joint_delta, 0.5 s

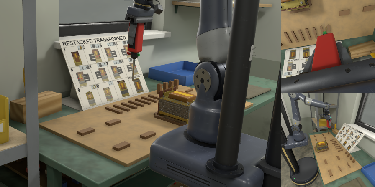R joints 19 16 86 5 70 -28, 473 -119 1183, 17 3 -98, -14 99 1, 42. Torso joints 585. Base. Camera -398 908 1375, 60 -75 -28, -77 -64 6

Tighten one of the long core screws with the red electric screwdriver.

R648445594520480343490 B500500500
